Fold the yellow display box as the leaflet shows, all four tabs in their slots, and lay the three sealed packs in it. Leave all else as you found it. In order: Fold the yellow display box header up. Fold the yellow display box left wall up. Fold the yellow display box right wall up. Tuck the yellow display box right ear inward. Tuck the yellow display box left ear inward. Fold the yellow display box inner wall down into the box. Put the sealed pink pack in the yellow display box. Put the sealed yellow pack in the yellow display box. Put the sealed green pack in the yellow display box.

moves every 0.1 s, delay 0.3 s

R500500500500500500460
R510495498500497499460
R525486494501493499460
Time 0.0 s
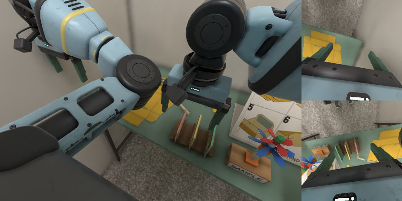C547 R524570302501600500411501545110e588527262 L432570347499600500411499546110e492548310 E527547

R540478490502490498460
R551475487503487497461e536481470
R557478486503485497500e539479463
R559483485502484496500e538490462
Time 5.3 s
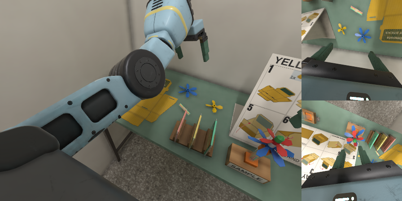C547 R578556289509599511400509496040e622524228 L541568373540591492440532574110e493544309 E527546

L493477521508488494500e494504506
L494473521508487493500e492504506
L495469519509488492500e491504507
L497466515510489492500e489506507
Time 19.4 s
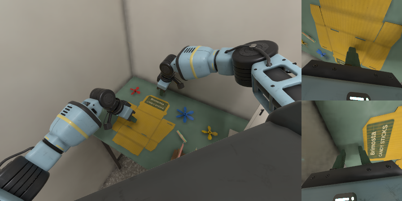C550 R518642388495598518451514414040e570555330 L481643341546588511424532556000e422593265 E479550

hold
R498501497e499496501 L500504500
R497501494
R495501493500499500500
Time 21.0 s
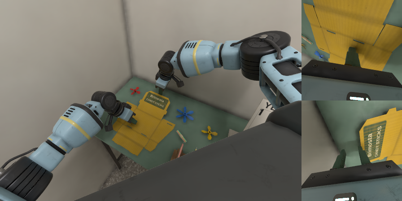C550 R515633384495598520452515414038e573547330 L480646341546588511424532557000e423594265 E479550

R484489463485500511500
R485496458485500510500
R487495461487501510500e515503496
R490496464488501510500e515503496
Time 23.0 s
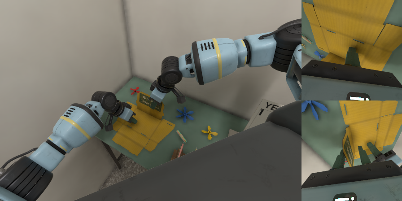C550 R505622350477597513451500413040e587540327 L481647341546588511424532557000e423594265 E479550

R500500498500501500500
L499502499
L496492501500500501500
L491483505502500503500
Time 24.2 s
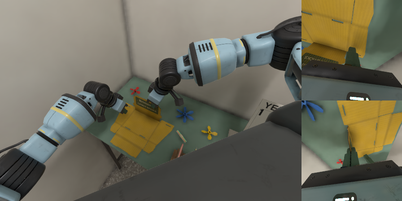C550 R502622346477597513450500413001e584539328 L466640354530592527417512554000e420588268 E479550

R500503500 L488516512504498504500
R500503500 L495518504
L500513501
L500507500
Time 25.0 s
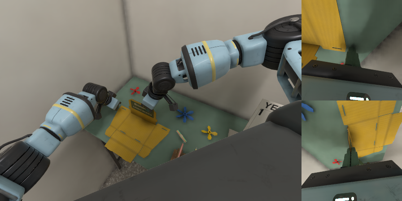C550 R498622342478597514450501413001e580539329 L452647367514590541413492548000e423585271 E479550

L505501495
L508500493499499500500
L507500495
L504497498
L504494499
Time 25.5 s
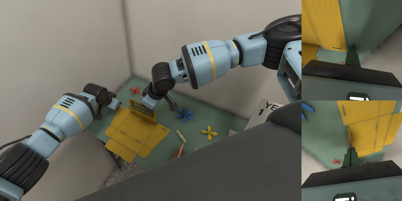C550 R498622342478597513450501413001e581539329 L453647366513590541412492546000e422586270 E479550

L505488498
L507483497
L510479495499501498500
L513478493498502496500
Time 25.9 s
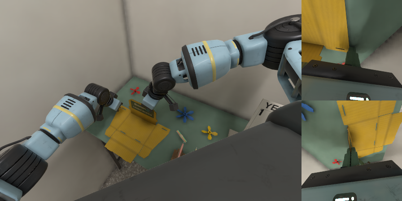C550 R498622342478597513450501413001e581539329 L454646364513590541411491546000e422586270 E479550

L518480491497503494500
L521484488496503493500
L520494484495504491500
L517504481493506490500
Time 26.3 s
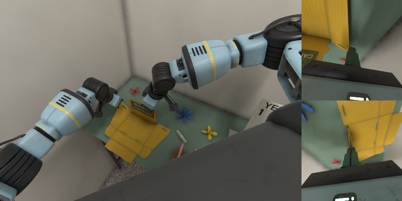C550 R498622342478597513450501413001e581539329 L458636363516590540412495547000e419584270 E479550

L514510483493506490500
L513504491495504492500
L510502494497502495500
L508501496
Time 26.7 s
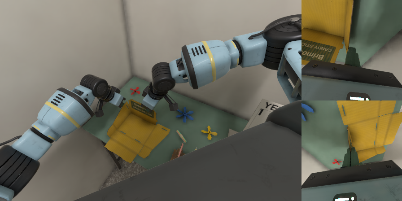C550 R498622342478597513450500413001e580539329 L465634357527590533415507552000e418586269 E479550

hold
L500500500500500501500
L492494505502499503500
L484487509503497506500
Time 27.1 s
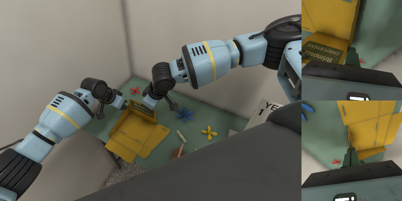C550 R498622341478597513450500413001e581539329 L469634354536589528418516555000e419587268 E479550

L487479507503497506500e490487504
L497477501503498505500
L501482499502498503500
L501491500
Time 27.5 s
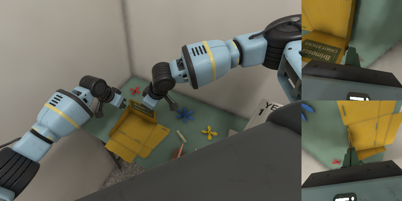C550 R498622342478597513450500413001e581539329 L466632356531590531416510553000e417586268 E479550

L500497501
hold
hold
R500503501500500500539 L500500500500500500536
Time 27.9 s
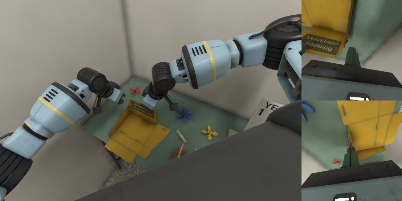C550 R498621342478597513450500413001e581539329 L465624356525590534414505551000e415582269 E479550

hold
hold
hold
hold
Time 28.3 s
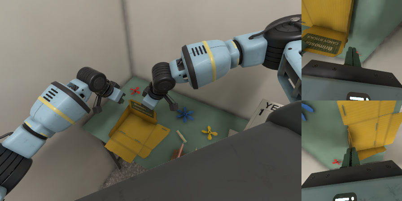C550 R498622341478597513450500413011e581539329 L465624356526590534414505551007e415582269 E479550

L500501500
R503491498500502500500 L501503494500500501500
R509476494500505500500 L502507483500500502500
R515475489501514500500 L503511477500500503500
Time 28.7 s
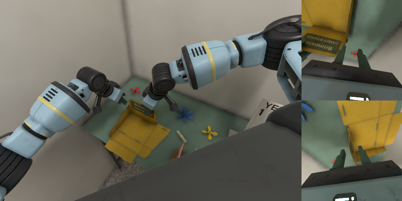C550 R498622342478597513450500413040e581539329 L465624356525590534414505551036e415582269 E479550

R521491484503527499500e518511496 L504515479501500503500
R525506481505536499500e515533497 L506520487501500503500
R527514481505542499500e508533498 L506526499
R527516482506544499500 L507526508
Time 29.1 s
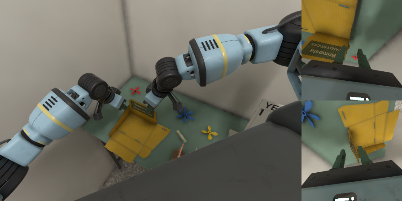C550 R503614338480596518437502422040e585536327 L466627349522591535414502551036e412585266 E479550

R525522482506545499500 L506527510
R523528484506545499500 L505523508
R522532487505545499500e481524503 L503513505
R519534489505542499500e481522502 L502506503
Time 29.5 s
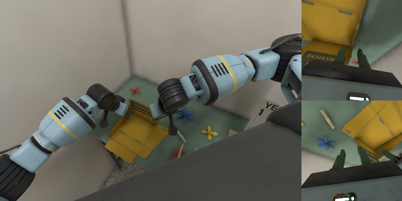C550 R514620330498594533404508474040e589548326 L469638349520591535414500551036e415589265 E479550

R515530492505535499500e485522499 L501502501
R511522493503526499500
R506512496501513500500
hold
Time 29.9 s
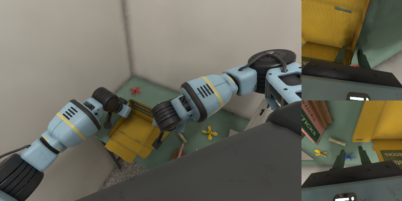C550 R523634325522591534408509537040e582558327 L470643351520591535414500551036e419591265 E479550

hold
R499500500500500500500
Re494492503
Re489480507
Re486474508
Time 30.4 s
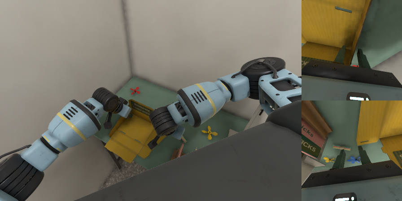C550 R525638324528590532415508553040e580564326 L470643351520591535414500551036e419591265 E479550

Re484473507
Re482472506
Re480472504
R499500500e479472503
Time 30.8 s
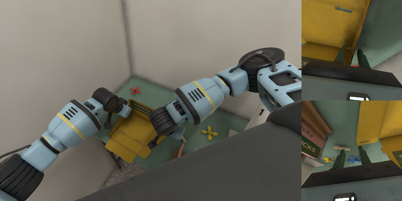C550 R525638324528590532416508553040e574554329 L470643351520591535414500551036e419591265 E479550

Re480474502
R500500500
hold
hold
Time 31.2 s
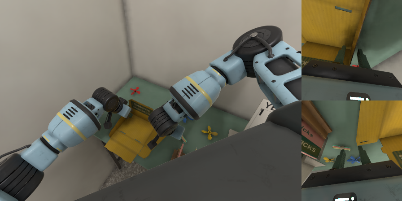C550 R525638324528590532416508553040e567545331 L470643351520591535414499551036e419591266 E479550

hold
R500501500500500500460 L500500500500500500464
R502506498500501500500
R503511497500502500500
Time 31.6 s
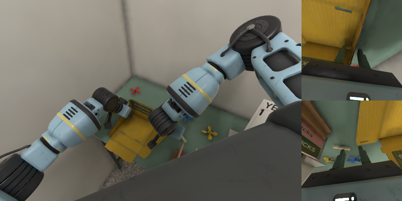C550 R525638324529590532416508553040e565541331 L470643351520591535414500551036e419591265 E479550

R503513498500502500500e503516500
R501513499e505518499
R501512499500501500500e505517499
R500510500e504514498
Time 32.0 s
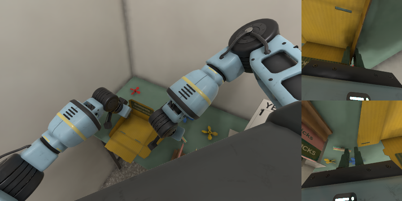C550 R526640323529590532417508555009e565543331 L470643351520591535414500551005e419591265 E479550

R500508499e505513499 L500502500
Re505508499 L500502500
R501501500
hold
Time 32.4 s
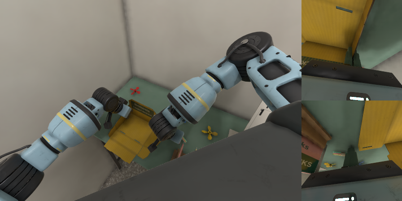C550 R526646323530590531417508556000e566551330 L470643351520591535414500551001e419591266 E479550

hold
R496501501e499505500
R491501501500499500500e497508499
R488501503e497508499
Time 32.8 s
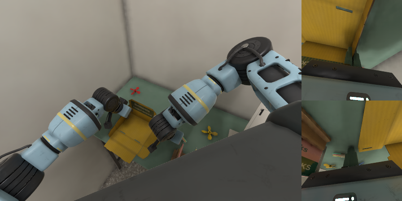C550 R526646323529590531417508556000e568553330 L470643351520591535414499551001e419591266 E479550

R490500504e499507499
R495498503e503506499
R497494503e506504499
R496488503e508502499
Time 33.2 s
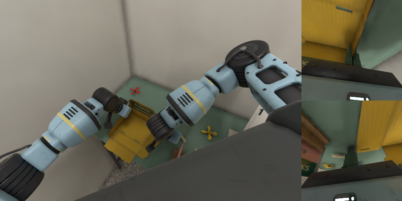C550 R523646324530590531417508555000e567556330 L470643351520591535414499551001e419591266 E479550

R495483503e506497500
R491478506501499502500
R488477508502498503500
R483478511503497505500
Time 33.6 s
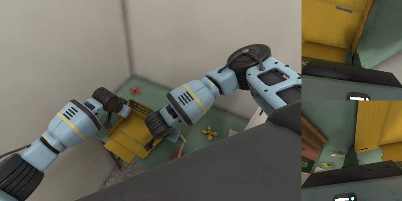C550 R523644324530590531417508555000e569557329 L470643351520591535414499551001e419591266 E479550

R480483512504497507500
R477492509505496509500
R475503505506494511500
R479506505506495510500e497504500
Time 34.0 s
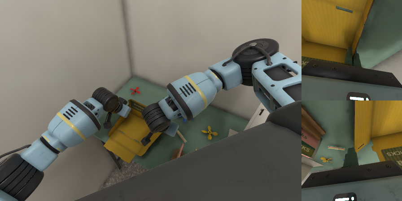C550 R519635327526590534415505553000e570553330 L469643351520591536414499551001e419591266 E479550

R485504507505496508500
R490502507503497505500
R494501504
R496500502
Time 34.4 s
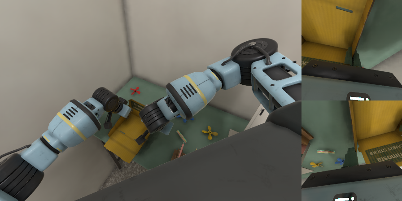C550 R509634329512590542413489547000e569553330 L470643351520591535414499551001e419591266 E479550

R500500499499500500500
R508501488496502497500
R513503475493504495500 L501502500
R502507464490503497500e491507500
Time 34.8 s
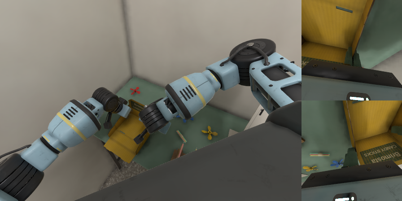C550 R506634331507589545412484545000e568553330 L470643351520591535414499551001e419591266 E479550

R486511457487502501500e482511499
R478513455486501503500e479516498
R477513457487501503500e481518497
R480510463489501503500e483517496
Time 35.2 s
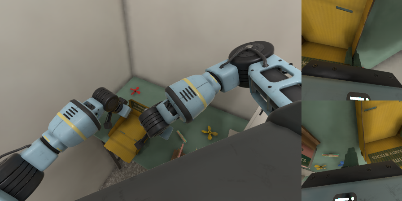C550 R509636322512593536413493549000e567555330 L470643351520591535414499551001e419591266 E479550

R484507470491501503500e487513496
R490505481494501502500
R496503491
R498501497
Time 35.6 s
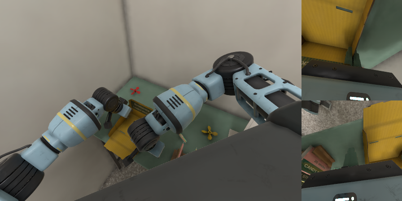C550 R500641303509598518414499551000e559562329 L470643351520591535414499551001e419591266 E479550

hold
hold
hold
R498501504500499500540
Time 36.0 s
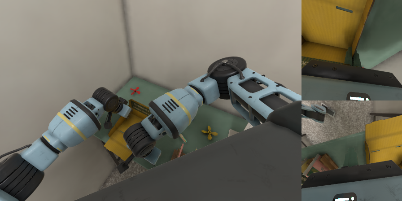C550 R497642298508599512415500552000e556565328 L470643351520591535414499551001e419591266 E479550

R494501508500498500540
R488500512499498500539
R485500517
R488500521500500500500
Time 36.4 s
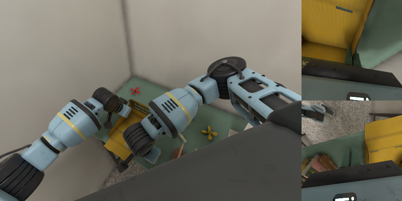C550 R496642299507599512414500551020e556565328 L470643351520591535414499551001e419591266 E479550

R494500525
R502500526e509492503
R509501525
R513501523
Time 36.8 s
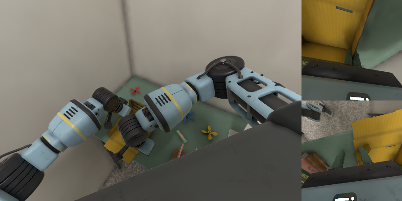C550 R491642306507599512414501550045e554564328 L470643351520591535414499551001e419591266 E479550

R512501521
R507500513
hold
R500500500
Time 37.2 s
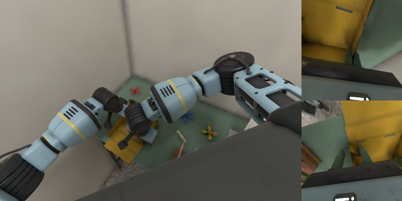C550 R495642317507599512414500550045e559561329 L470643351520591535414499551001e419591266 E479550

hold
R500500500500500500460
R500500500500500500460
R500500500500500500460
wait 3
R500501500500500500460
hold
